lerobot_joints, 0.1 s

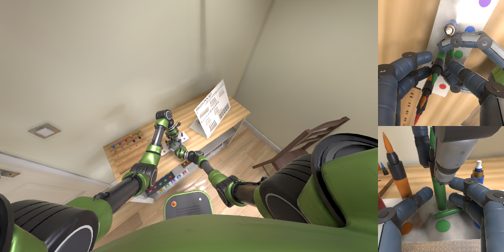R joints -19 3 52 113 -54 -38, 542 48 65, 88 46 -10, 46 -89 0, 20, tips 0 -19 145, 12 18 146, -12 17 146. L joints -17 21 73 28 -110 65, 544 47 109, 10 11 -99, -74 -65 -15, 20, tips 0 18 145, 12 -19 146, -12 -19 146. Torso joints 747. Base. Camera 103 -11 939, 53 -8 -84, -15 -99 0
{"right_j1.pos": -19.2, "right_j2.pos": 2.9, "right_j3.pos": 51.8, "right_j4.pos": 113.2, "right_j5.pos": -54.4, "right_j6.pos": -37.8, "right_grip.pos": 16, "right_thumb_x.pos": 0.0, "right_thumb_y.pos": -19.4, "right_thumb_z.pos": 145.4, "right_index_x.pos": 11.5, "right_index_y.pos": 18.1, "right_index_z.pos": 146.3, "right_middle_x.pos": -11.5, "right_middle_y.pos": 17.2, "right_middle_z.pos": 145.7, "left_j1.pos": -17.3, "left_j2.pos": 21.4, "left_j3.pos": 72.8, "left_j4.pos": 27.7, "left_j5.pos": -110.3, "left_j6.pos": 65.2, "left_grip.pos": 16, "left_thumb_x.pos": 0.0, "left_thumb_y.pos": 17.6, "left_thumb_z.pos": 145.1, "left_index_x.pos": 11.5, "left_index_y.pos": -19.3, "left_index_z.pos": 146.3, "left_middle_x.pos": -11.5, "left_middle_y.pos": -19.2, "left_middle_z.pos": 146.4, "t1.pos": 747.1, "forward.pos": 0.0, "left.pos": 0.0, "turn_left.pos": 0.0}

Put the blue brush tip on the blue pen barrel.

{"right_j1.pos": -19.2, "right_j2.pos": 2.9, "right_j3.pos": 51.8, "right_j4.pos": 113.2, "right_j5.pos": -54.4, "right_j6.pos": -37.8, "right_grip.pos": 17, "right_thumb_x.pos": 0.0, "right_thumb_y.pos": -20.2, "right_thumb_z.pos": 145.4, "right_index_x.pos": 11.5, "right_index_y.pos": 18.6, "right_index_z.pos": 146.3, "right_middle_x.pos": -11.5, "right_middle_y.pos": 18.1, "right_middle_z.pos": 146.2, "left_j1.pos": -17.2, "left_j2.pos": 21.1, "left_j3.pos": 73.5, "left_j4.pos": 28.6, "left_j5.pos": -109.3, "left_j6.pos": 68.3, "left_grip.pos": 16, "left_thumb_x.pos": 0.0, "left_thumb_y.pos": 17.8, "left_thumb_z.pos": 145.2, "left_index_x.pos": 11.5, "left_index_y.pos": -18.5, "left_index_z.pos": 146.3, "left_middle_x.pos": -11.5, "left_middle_y.pos": -18.4, "left_middle_z.pos": 146.9, "t1.pos": 747.1, "forward.pos": 0.0, "left.pos": -0.2, "turn_left.pos": 0.0}
